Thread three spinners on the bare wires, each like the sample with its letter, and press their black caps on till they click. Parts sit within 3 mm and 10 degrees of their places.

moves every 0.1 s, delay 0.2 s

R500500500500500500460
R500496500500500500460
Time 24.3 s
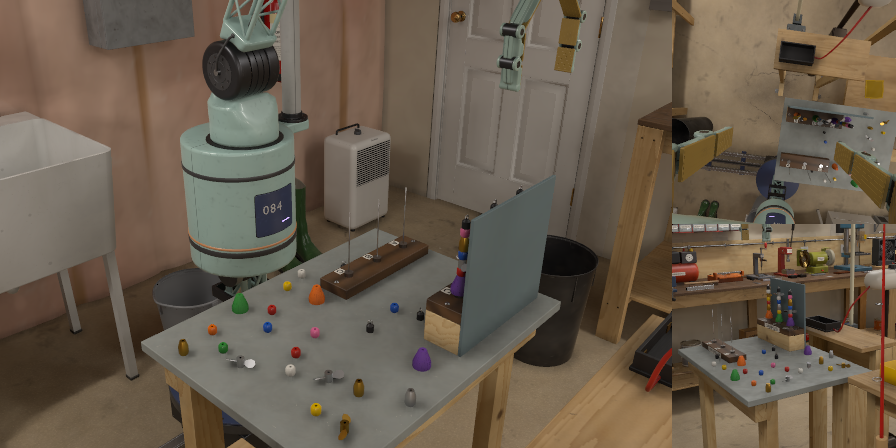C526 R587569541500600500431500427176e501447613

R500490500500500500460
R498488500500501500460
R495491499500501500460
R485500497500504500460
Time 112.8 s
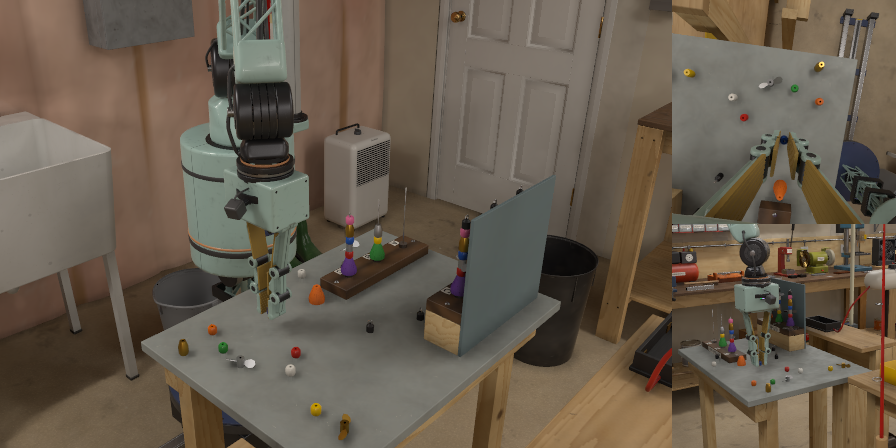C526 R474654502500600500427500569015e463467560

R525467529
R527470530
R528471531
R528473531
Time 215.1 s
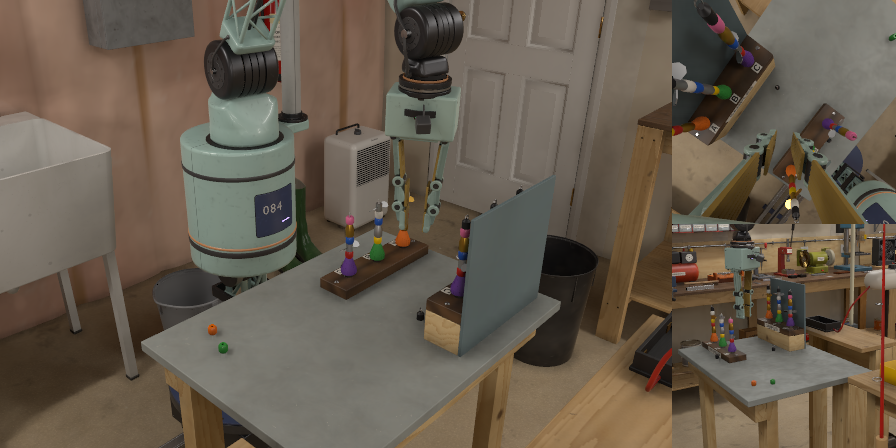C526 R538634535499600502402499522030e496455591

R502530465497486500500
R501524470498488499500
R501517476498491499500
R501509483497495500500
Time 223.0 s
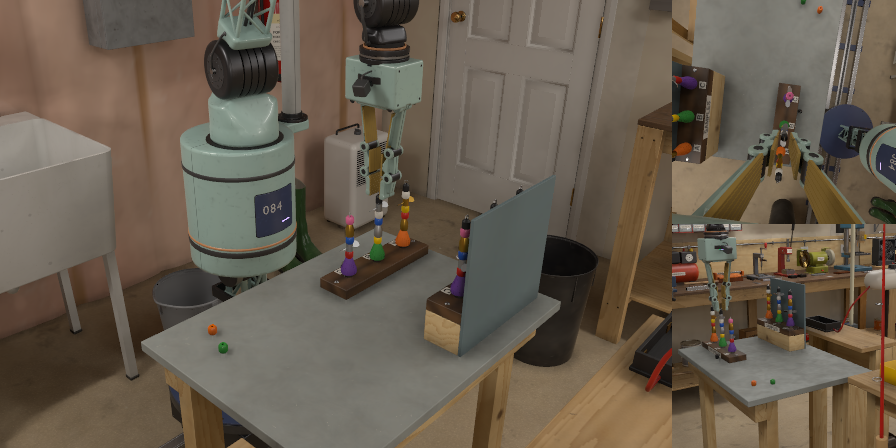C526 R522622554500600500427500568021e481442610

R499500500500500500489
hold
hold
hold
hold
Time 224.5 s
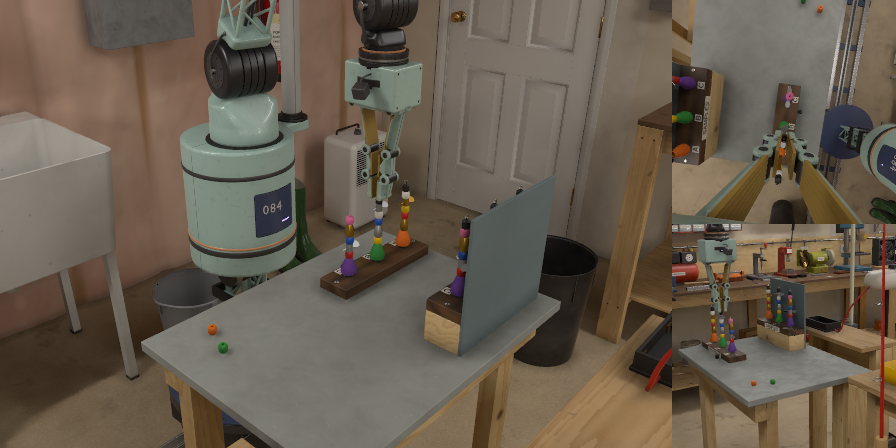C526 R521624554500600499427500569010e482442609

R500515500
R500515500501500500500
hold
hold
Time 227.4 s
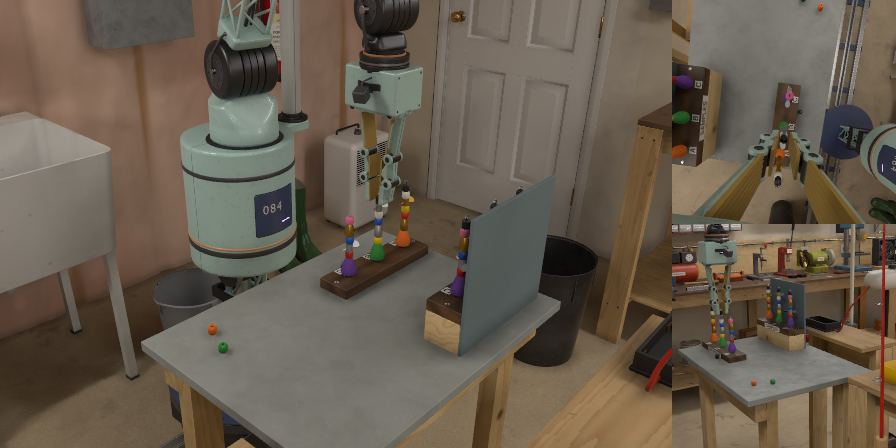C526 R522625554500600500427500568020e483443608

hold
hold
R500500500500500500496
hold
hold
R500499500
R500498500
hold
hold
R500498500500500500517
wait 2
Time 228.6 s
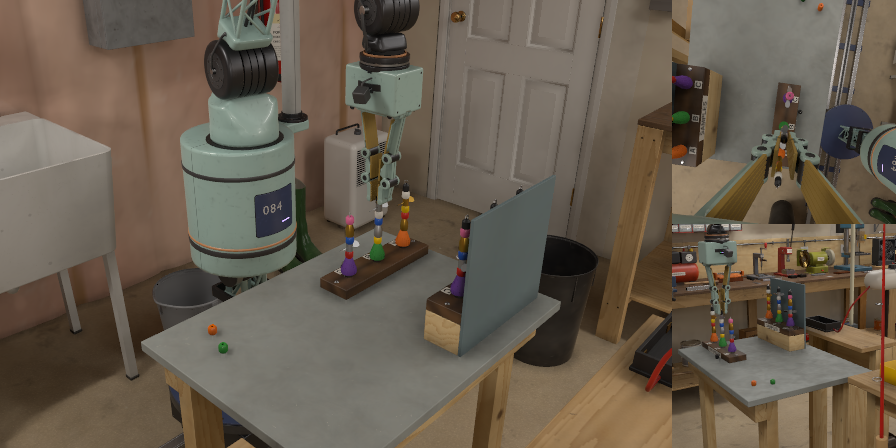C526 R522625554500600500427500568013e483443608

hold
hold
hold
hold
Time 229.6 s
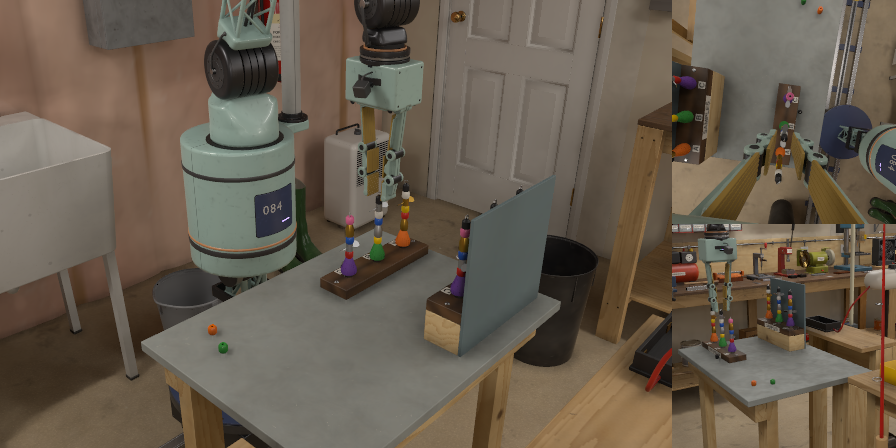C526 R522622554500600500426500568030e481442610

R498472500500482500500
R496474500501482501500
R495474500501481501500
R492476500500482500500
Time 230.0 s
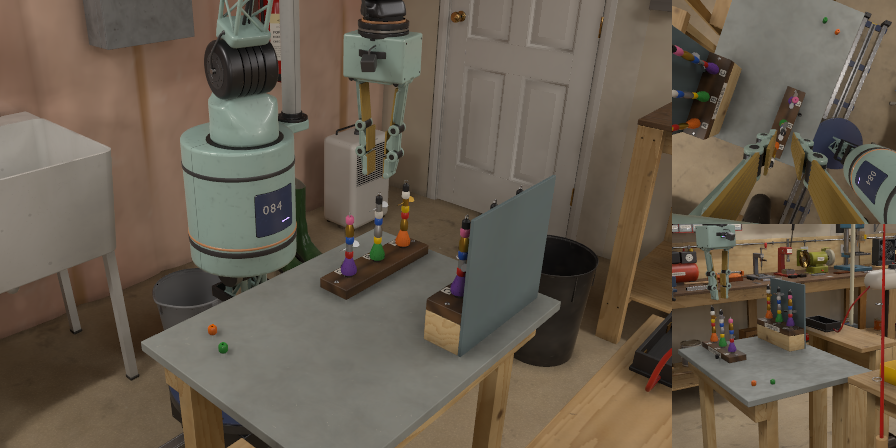C526 R521610554500600499412501547030e475437619

R487479500500482500500
R483492500501483501500
R482506499501484501500
R484517500500483501500
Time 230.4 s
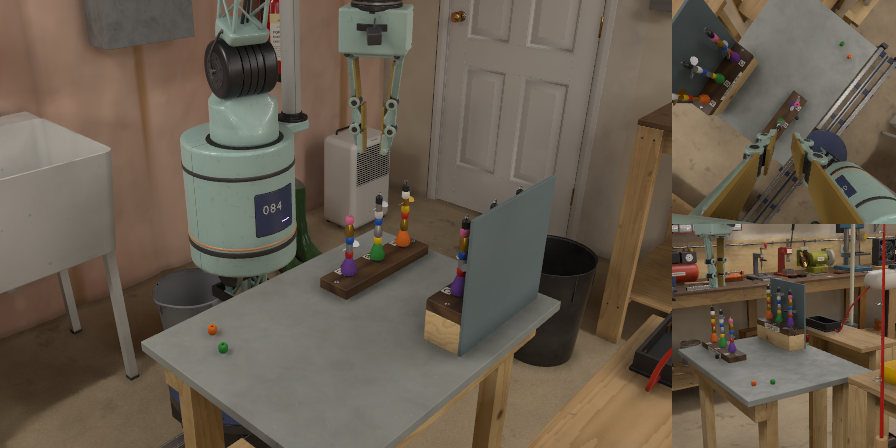C526 R517599554501600499402501520030e468434626

R486522500500482501500
R490525500500482501500
R491526499499482501500
R492526501499481500500
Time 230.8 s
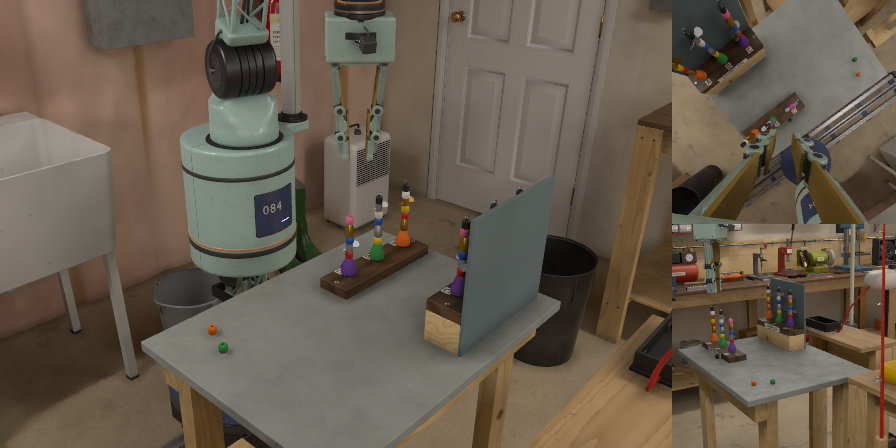C526 R510605554500600500400500493030e467435623

R493526500500481500500
R494526500500482501500
R496527500499482501500
R496527501499482500500
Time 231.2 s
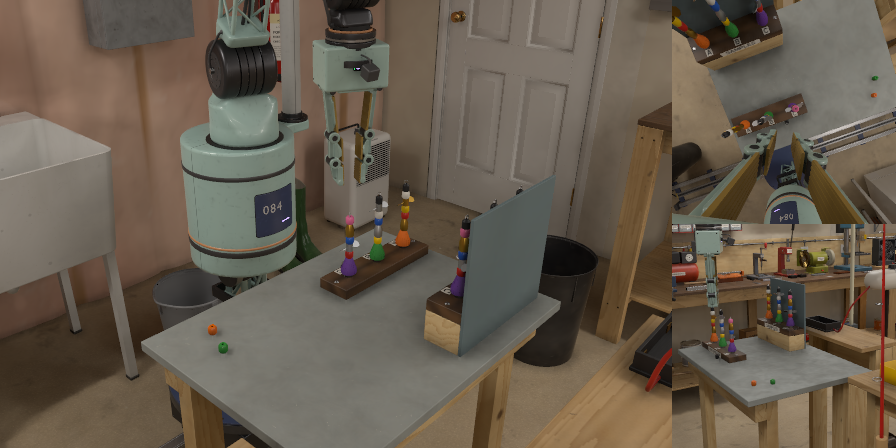C526 R506617554500600500407500464030e470438615

R496527501500482500500
R496527500500482500500
R497528499499483500500
R497532500499490500500
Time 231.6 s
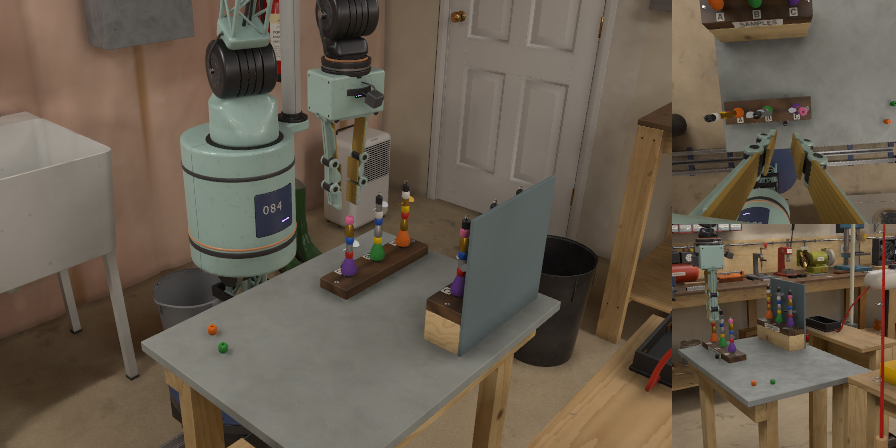C526 R504629554500600500420500440030e476442605

R498536500
R498535500500500500500
R499528500
R500519500
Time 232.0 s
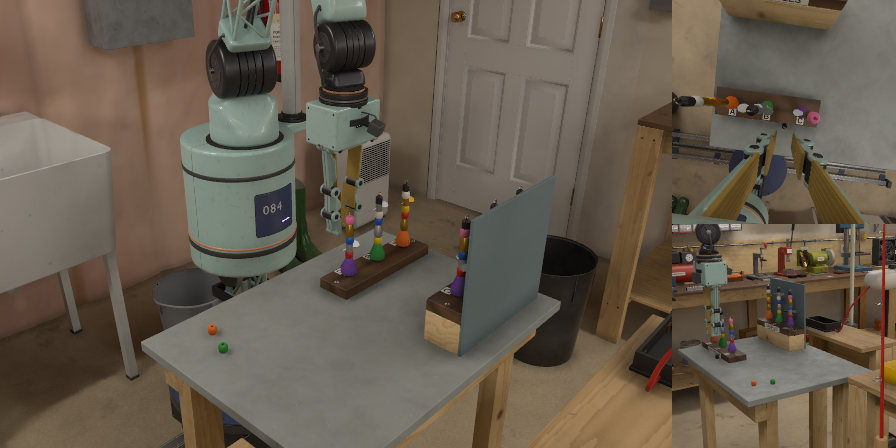C526 R503643554500600500431500427030e482449593

R500512500
hold
hold
R499500501
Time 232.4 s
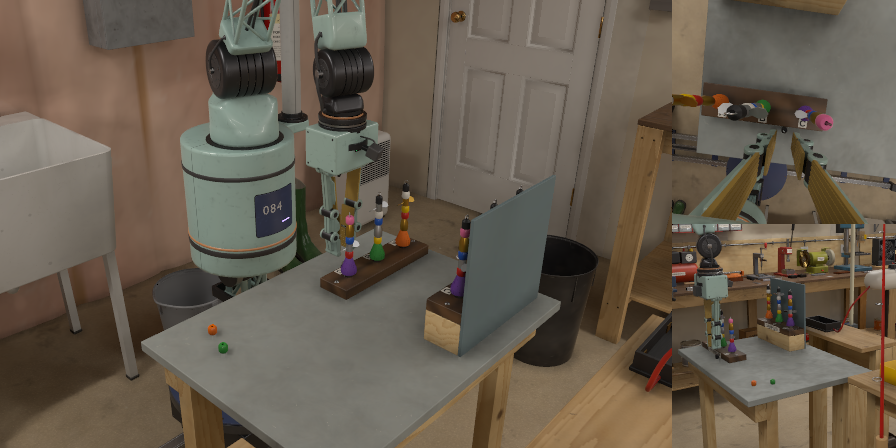C526 R503653554500600500431500427030e487456584

hold
R500501500
R501505500
R501512500
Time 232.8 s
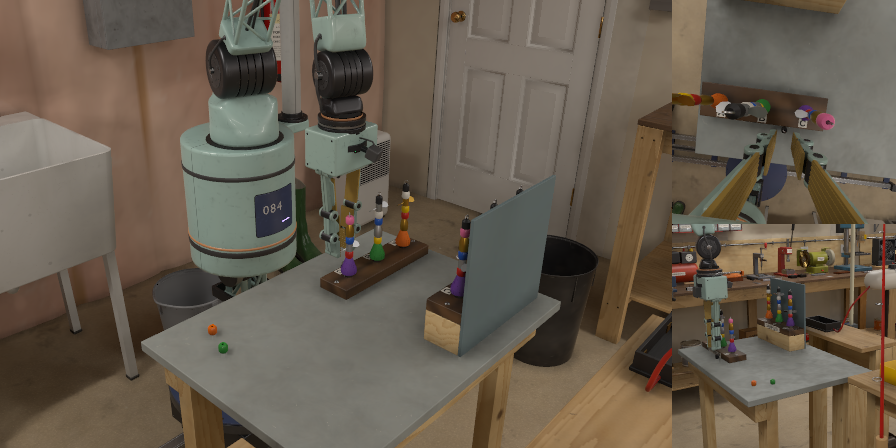C526 R503653554500600500431500427030e487456584

R500518500
R500520501
R500517500
R500510500
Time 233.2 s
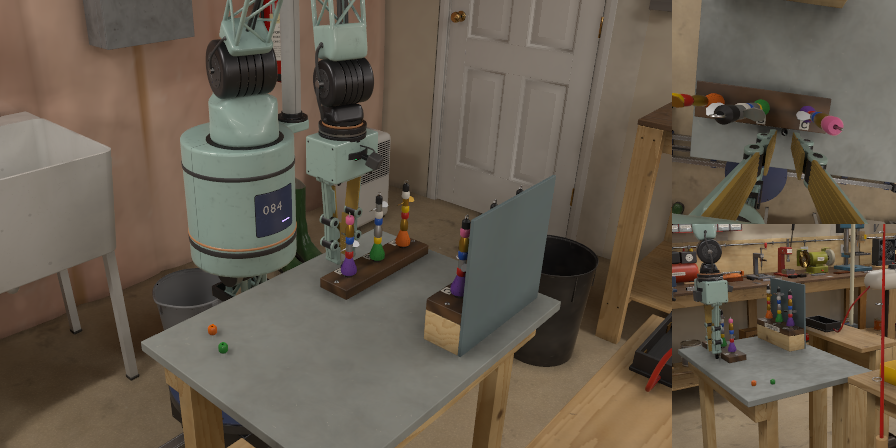C526 R503658554500600500431500427030e489459580

R499504500
R500501500
hold
hold
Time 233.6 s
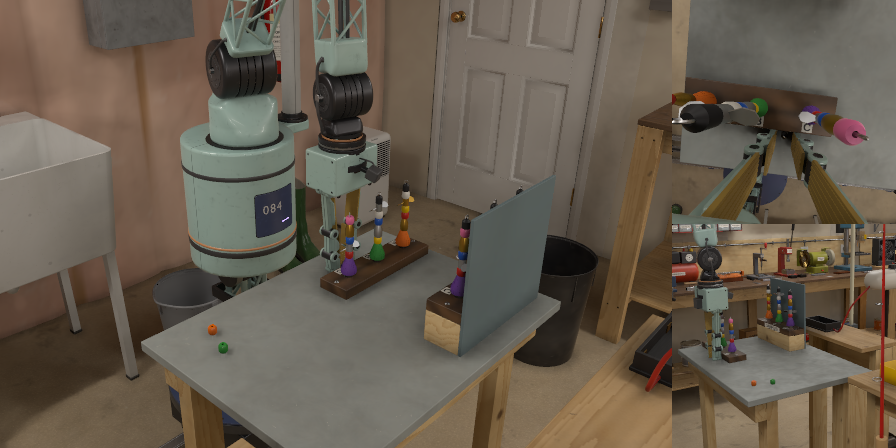C526 R503663554500600500431500427030e492463575

R500500500500500500478
hold
hold
hold
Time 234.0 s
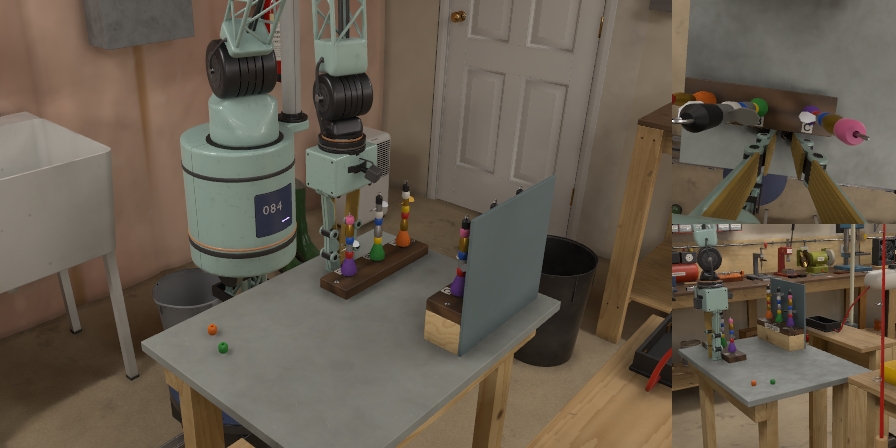C526 R503663554500600500431500427028e492463575

hold
hold
R500494500500500500495
R500485500
R500472500
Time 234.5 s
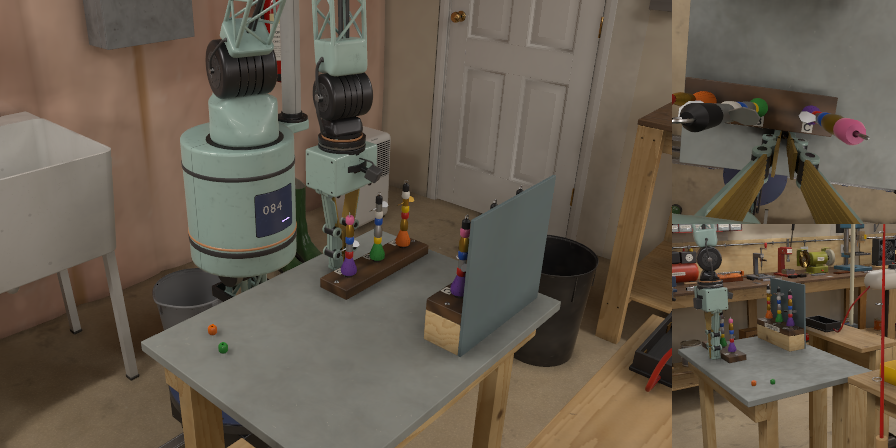C526 R503663554500600500431500427012e492463575

R501462499
R501454498
R501452497
R502458496
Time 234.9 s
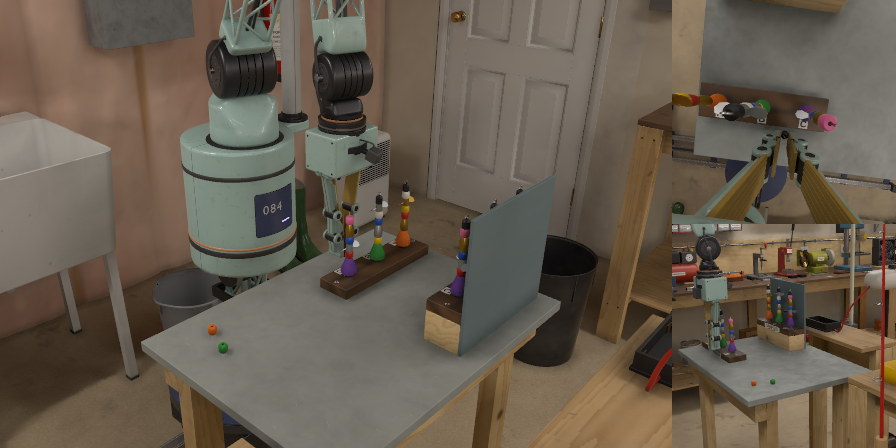C526 R503652554500600500431500427012e486455585

R502465495
R502475495
R502483496500502500500
R502489496500509500500
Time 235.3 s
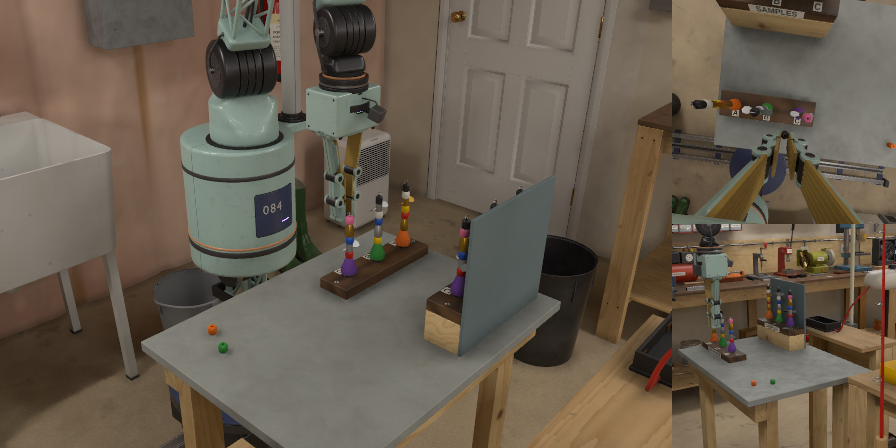C526 R504633552500600500431500427012e477444601

R501492497500515500500
R501493497500518500500
R501493498500518500500
R501493498500517500500
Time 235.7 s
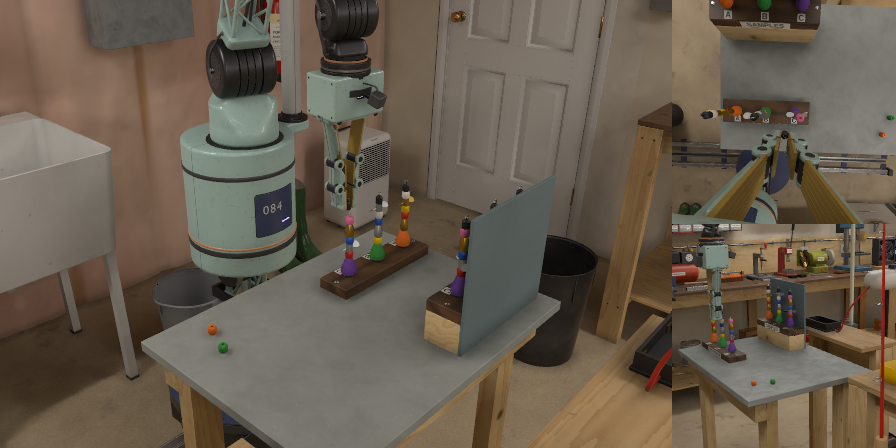C526 R504627551500600500423500437012e475442606

R501493497500518500500
R502494497500518500500
R502494497500517500500
R501493497500517500500
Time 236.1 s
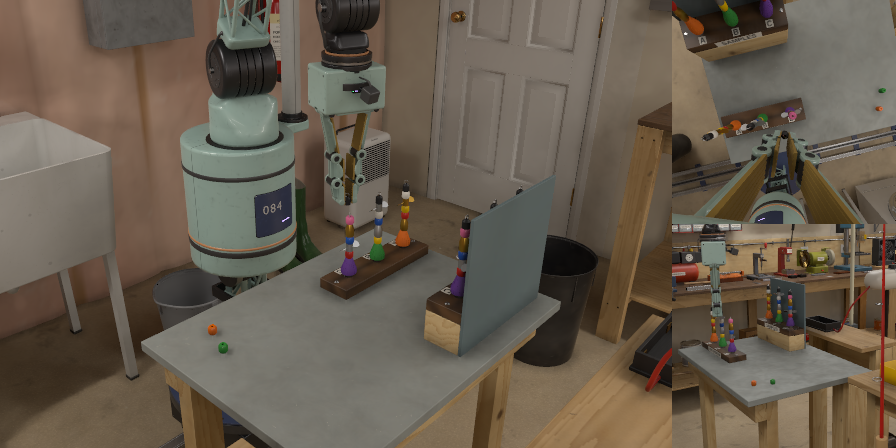C526 R505624550500600500408500461012e473441608

R501493496500518500500
R502494496500518500500
R502495495500518500500
R502495495500518500500
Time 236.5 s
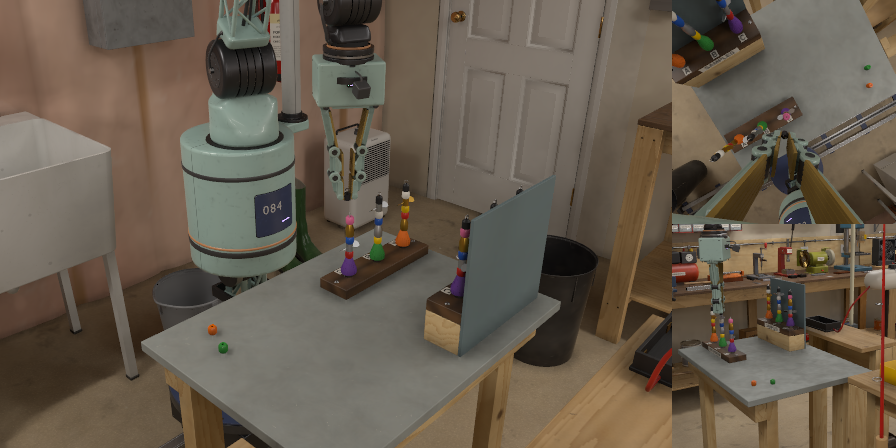C526 R505621548500600500401500487012e473440609

R502495494500517500500
R503496494500517500500
R503498494500518500500
R503501493500518500500
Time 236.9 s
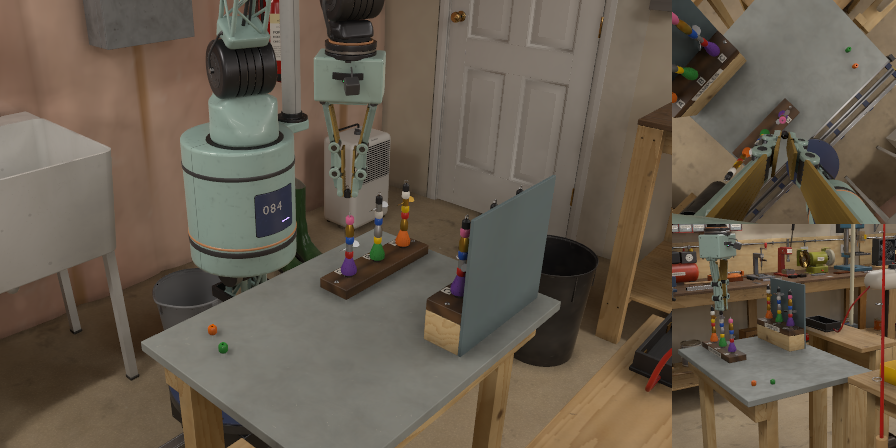C526 R506618546500600500401500515012e472440609

R503502493499518500500
R502504494499518499500
R502505495499518499500
R502506495500517500500
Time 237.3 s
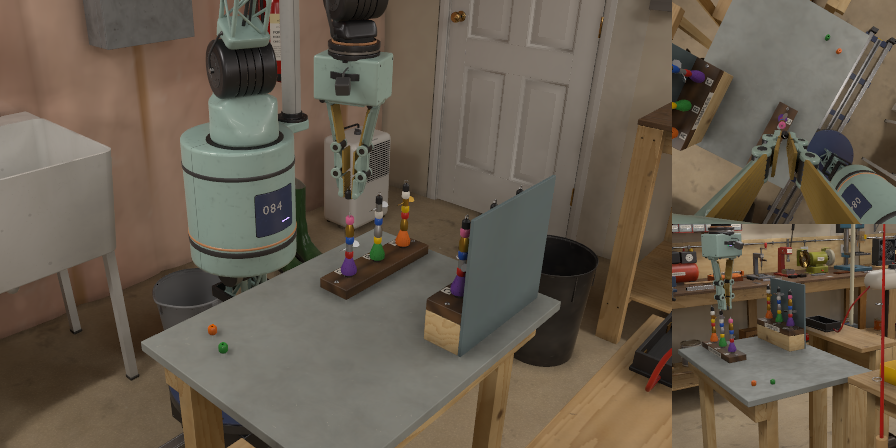C526 R508618543499600500409499542012e473441607

R502506496500516500500
R501506497500511500500
R501506497499505500500
R501504498
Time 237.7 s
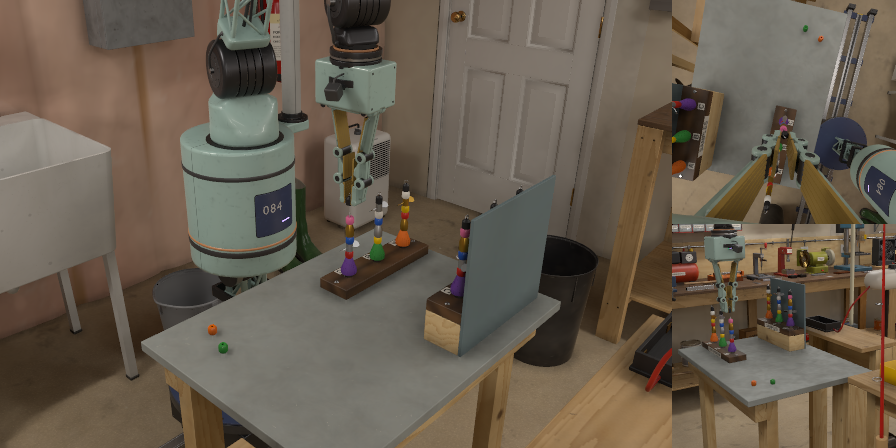C526 R508621541500600500424500565012e475443604

R500501500500501500500
hold
hold
R501502500
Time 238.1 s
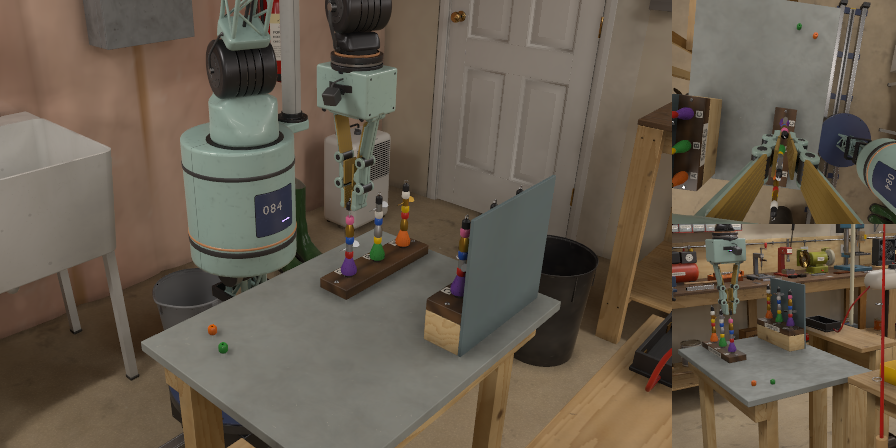C526 R509622540500600500427500569012e475443603

R501504500
R500505499
R500505500
R500505500
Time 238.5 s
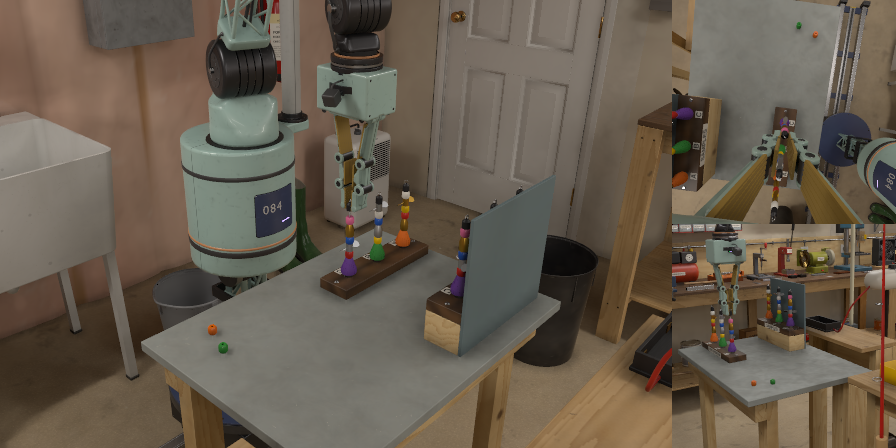C526 R509623540500600500428500569012e476444602

R500504500
hold
hold
hold
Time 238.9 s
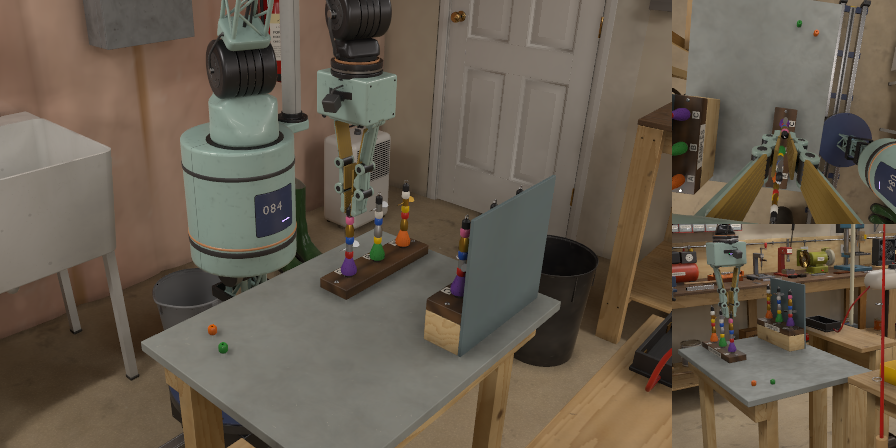C526 R509625540500600500428500569012e477445600

R500500500500499500510
R500500500500499500508
hold
hold
hold
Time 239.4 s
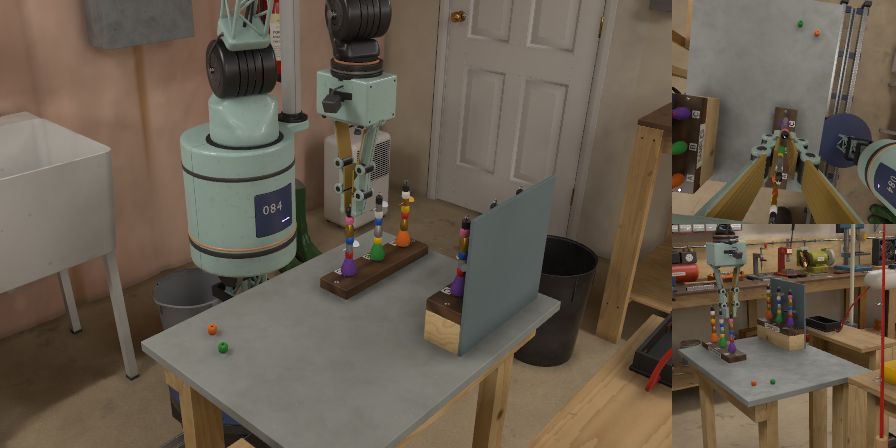C526 R509625540500600500427500568019e477445600

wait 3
R498496498
R496493496
R496492496
R497494496
hold
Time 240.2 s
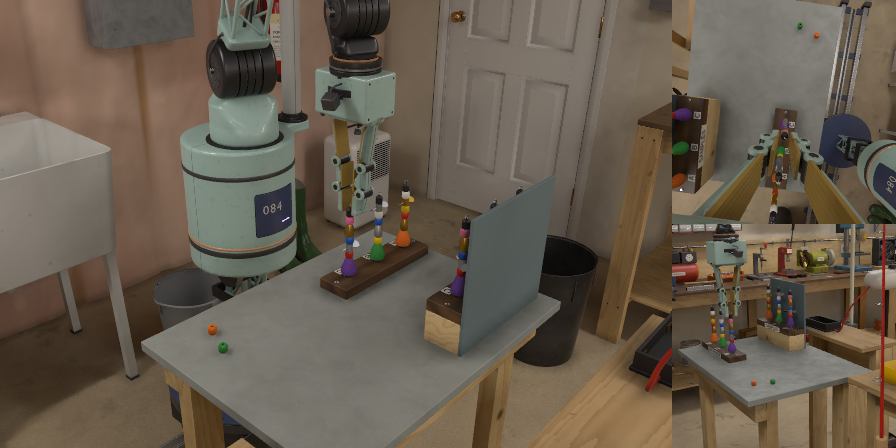C526 R508624539500600500427500568021e476444601

R499499499
hold
hold
R500500500500500500489
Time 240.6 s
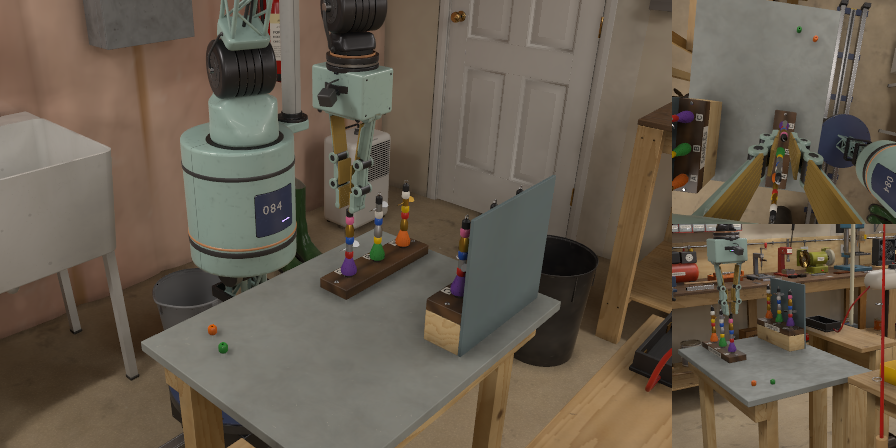C526 R507622538500600500427500568021e474444602

hold
hold
hold
hold
hold
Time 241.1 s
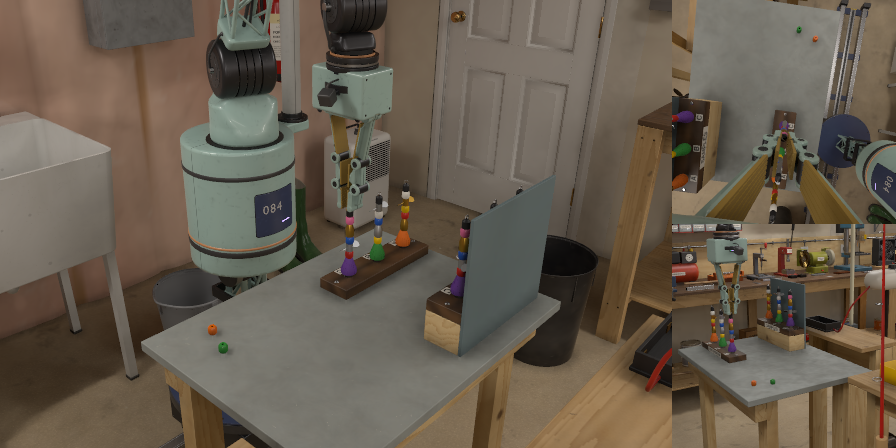C526 R507622538500600500427500568009e474443602

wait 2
R500502500
R500505500
R500506500
R500507500
R500509500
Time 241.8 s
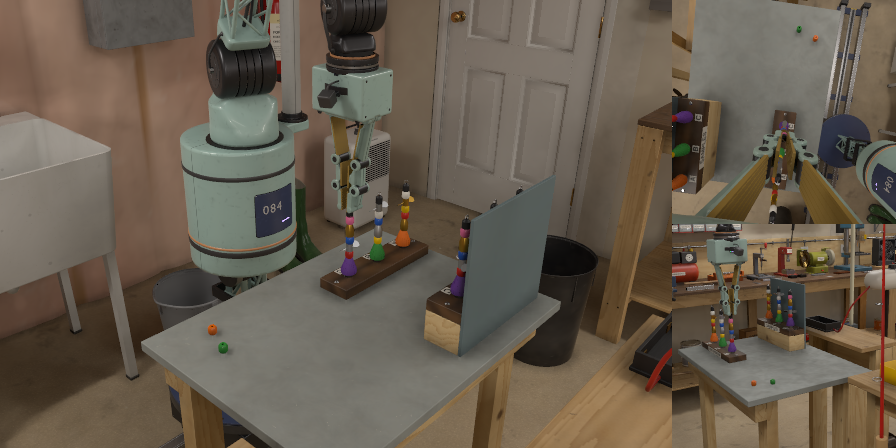C526 R507623538500600500427500568010e475444601

R500512500
R500514500
R500515500500500500497
R500516500500500500508
hold
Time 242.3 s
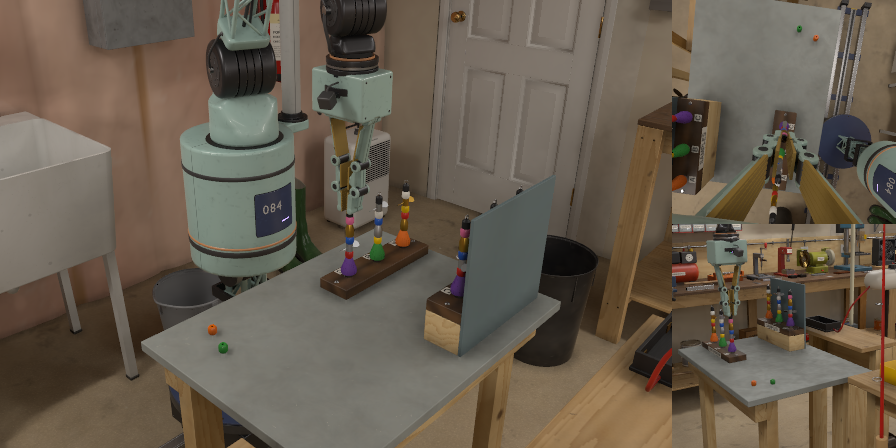C526 R507624538500600500427500568010e475444601

hold
hold
hold
R500510500
R500505500
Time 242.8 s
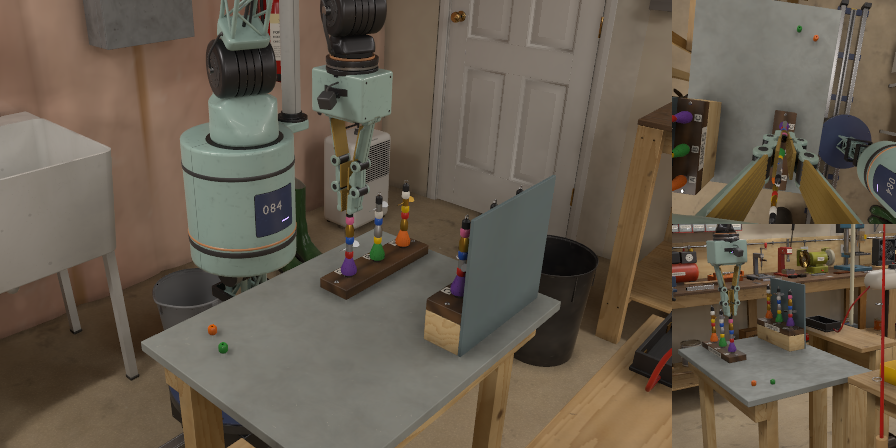C526 R507624538500600499427500568010e475444601

R500501500
R500497500
R500497500
hold
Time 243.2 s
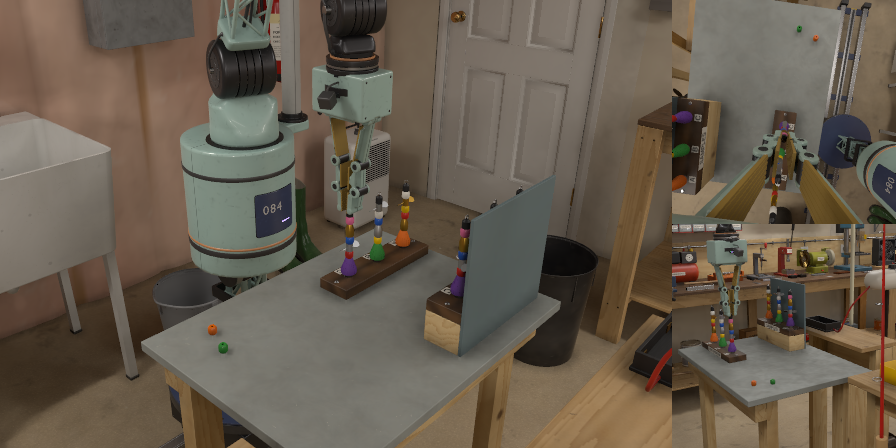C526 R507623538500600500427500568010e475444601

hold
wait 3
R500500500500500500512
hold
hold
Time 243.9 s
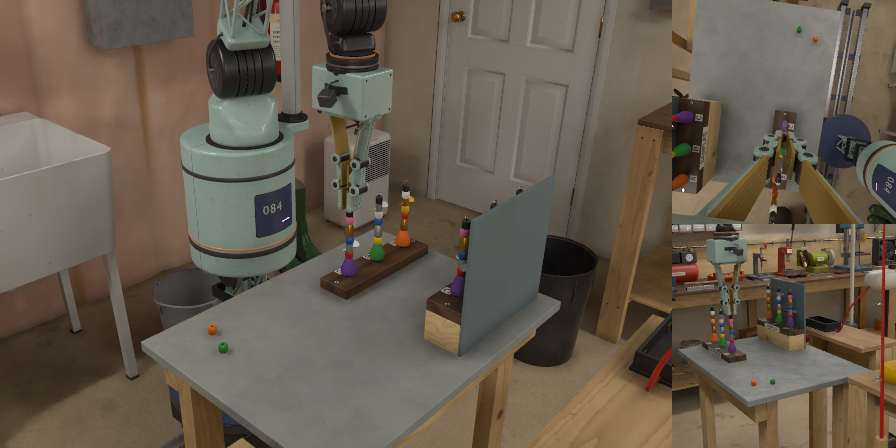C526 R507623538500600500427500568008e475444602

hold
R500501500
R500504500
R500506500
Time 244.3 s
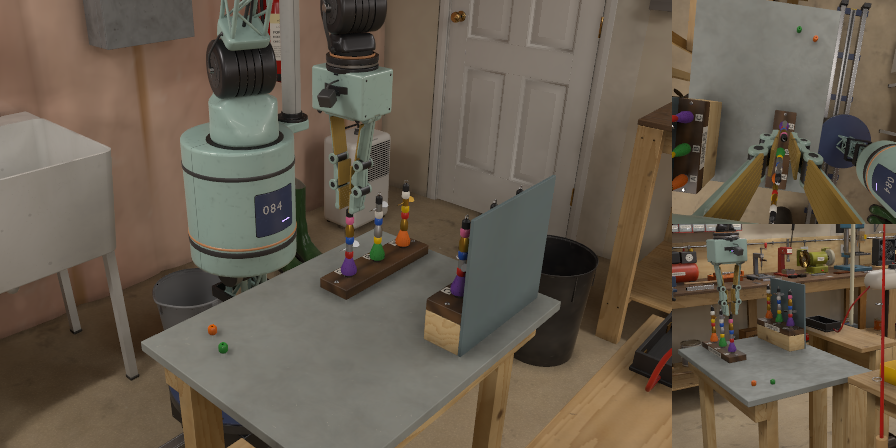C526 R507623538500600500427500568020e475444602

R500506500
R500504500
hold
hold
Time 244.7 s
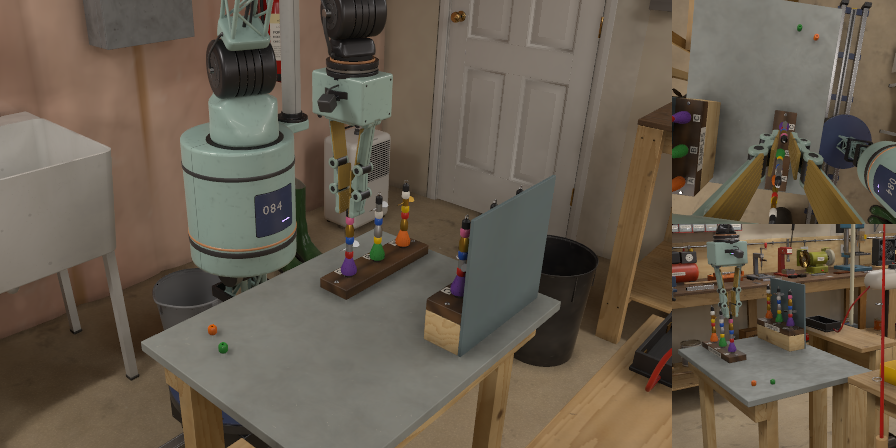C526 R507625538500600500427500568020e475444600

hold
R500500500500500500489
hold
hold
R500500500
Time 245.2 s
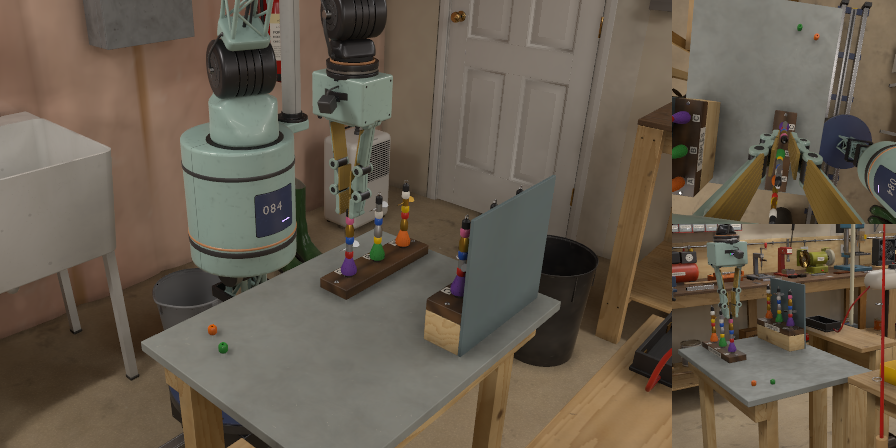C526 R507625538500600500427500568014e476445600

hold
hold
R500499500
hold
R500498500
hold
hold
R500498500500500500537
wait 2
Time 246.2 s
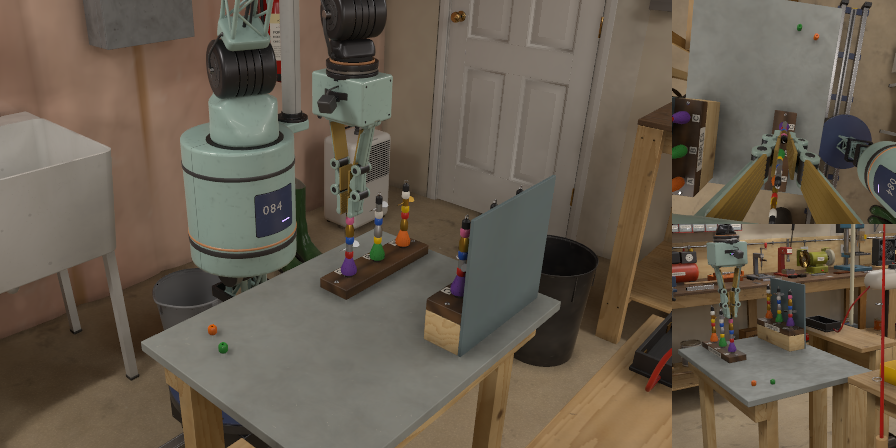C526 R507625538500600500427500568013e476445600

hold
hold
hold
R500498500
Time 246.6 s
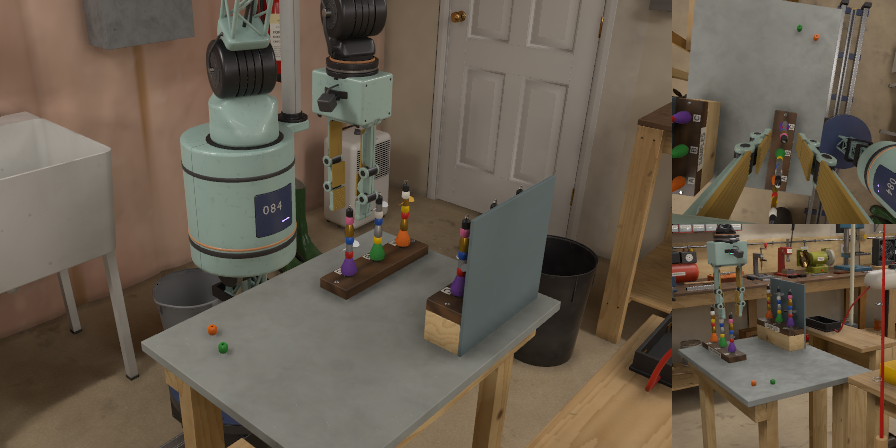C526 R507625538500600500427500568050e475444600

R500492500
R499482501
R498471502
R496465504
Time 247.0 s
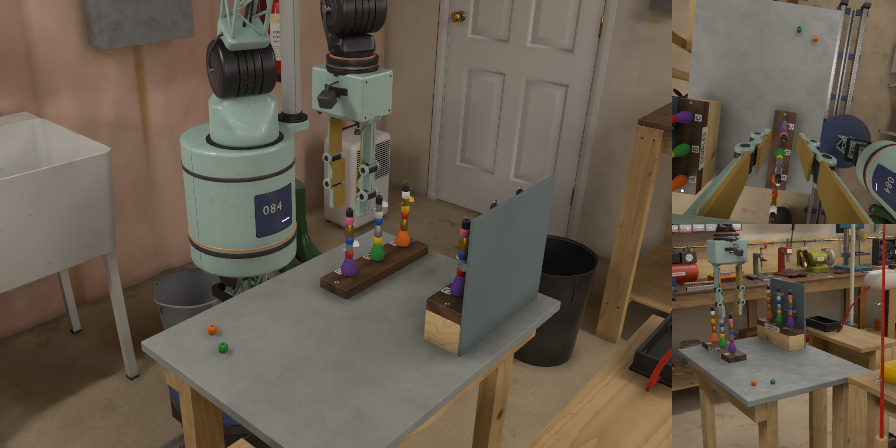C526 R507622538500600500427500568050e475444601

R494464506
R493468507
R493475506
R494483505
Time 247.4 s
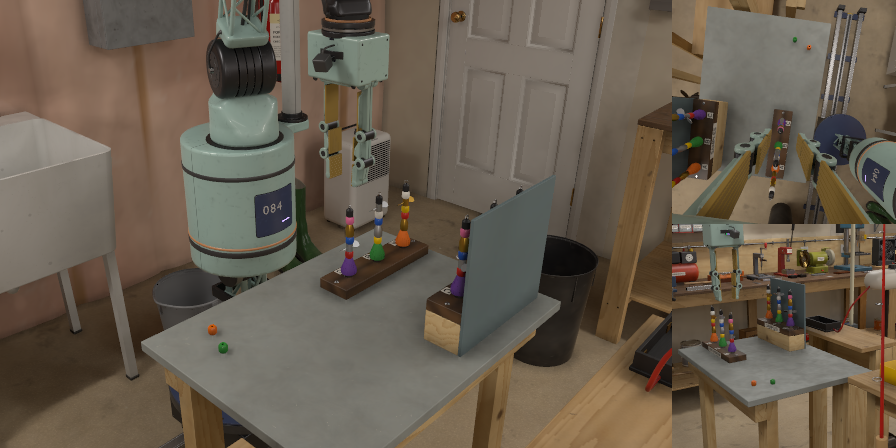C526 R505607540500600499427501568050e468438613

R496490504
R498495503
R499498501
hold
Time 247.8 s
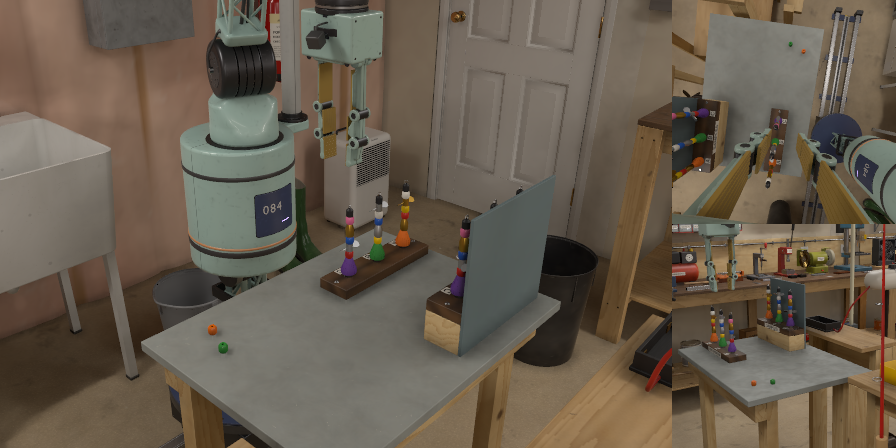C526 R503600543500600499427501568050e464435621

hold
hold
hold
hold
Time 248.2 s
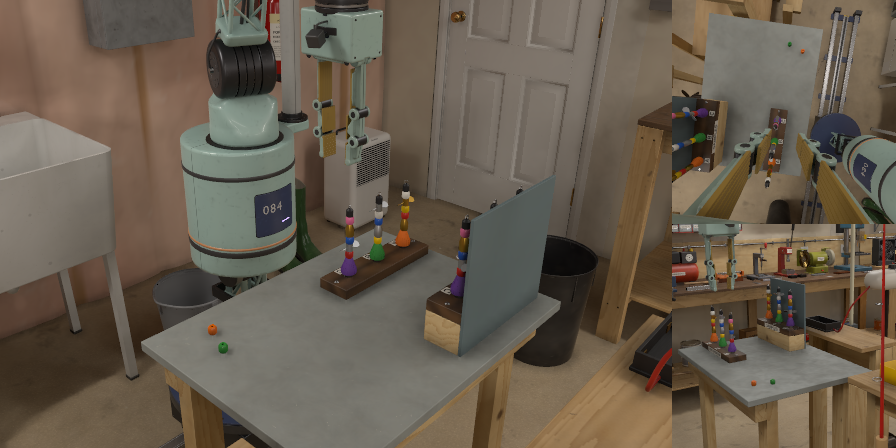C526 R502600543500600500427500568050e464435621

hold
hold
hold
hold
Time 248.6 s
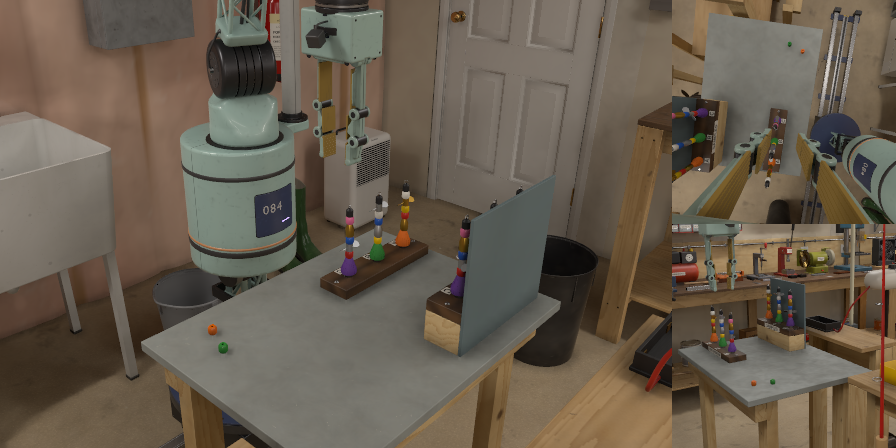C526 R502600543500600500427500568050e464435621

hold
hold
hold
hold
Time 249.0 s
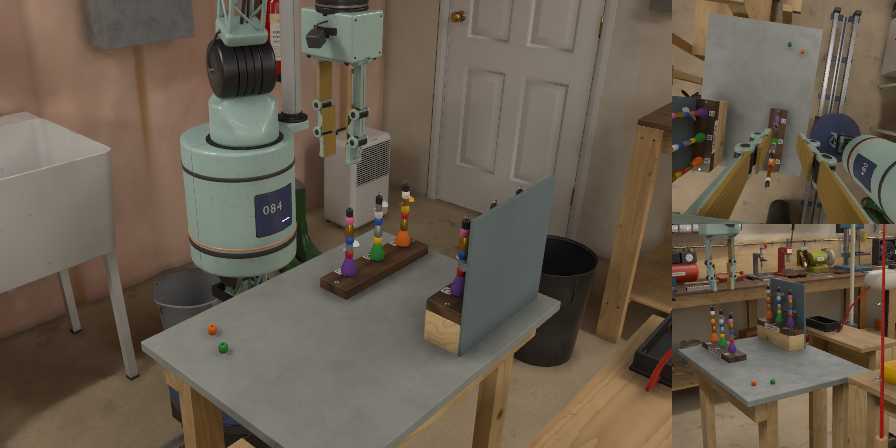C526 R502600543500600500427500568050e464435621

done
